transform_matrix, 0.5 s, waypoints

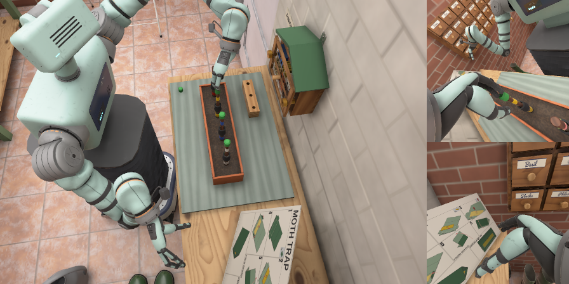R 430 -412 1043, 75 -2 -66, -4 -100 -2, 81, tips 13 -10 103, 18 89 104, 3 90 105. L 477 110 1067, -1 -1 -100, 26 97 -1, 29, tips 13 -19 105, 20 -61 106, 6 -61 106. Base. Camera 531 -505 1857, -6 44 -90, 99 10 -2
right matrix: 0.664 -0.040 0.747 0.430 -0.043 -0.999 -0.016 -0.412 0.747 -0.021 -0.665 1.043; gripper: 0.081; thumb: 0.013 -0.010 0.103; index: 0.018 0.089 0.104; middle: 0.003 0.090 0.105
left matrix: -0.967 0.256 -0.007 0.477 0.256 0.967 -0.011 0.110 0.004 -0.013 -1.000 1.067; gripper: 0.029; thumb: 0.013 -0.019 0.105; index: 0.020 -0.061 0.106; middle: 0.006 -0.061 0.106
base: 0.000 0.000 0.000

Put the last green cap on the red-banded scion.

right matrix: 0.662 -0.040 0.748 0.429 -0.044 -0.999 -0.015 -0.412 0.748 -0.023 -0.663 1.044
left matrix: -0.953 0.295 0.066 0.408 0.295 0.956 -0.013 0.129 -0.066 0.007 -0.998 1.055; gripper: 0.035; thumb: 0.013 -0.016 0.105; index: 0.020 -0.063 0.106; middle: 0.005 -0.063 0.106
